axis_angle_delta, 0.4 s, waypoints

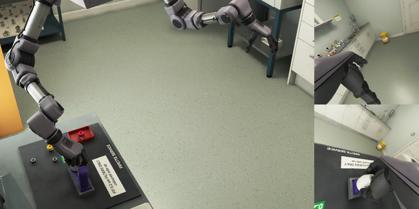R 420 -458 852, -2 0 -100, 80 61 -2, 32, tips 14 22 124, 22 69 125, 5 69 125, -11 40 62, -27 37 56. L 576 429 1061, 13 -4 -99, -86 -50 -9, 96, tips 15 12 123, 26 -105 124, 5 -106 125, -16 -106 122, -40 -102 103. Base. Camera 1515 -969 1990, -61 52 -60, 66 75 -2

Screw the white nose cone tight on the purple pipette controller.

right position: 0.0 0.1 0.0; rotation: 0.00 -0.02 -1.00 46.8; gripper: 1.8; thumb: 0.7 4.2 -1.8; index: -0.2 -2.4 -0.9; middle: 0.0 -2.3 -1.0; ring: 0.0 0.1 -0.4; little: 0.0 0.1 -0.3
left position: 0.0 0.0 0.0; rotation: 0.94 -0.23 0.25 0.1
base: 0.0 0.0 0.0
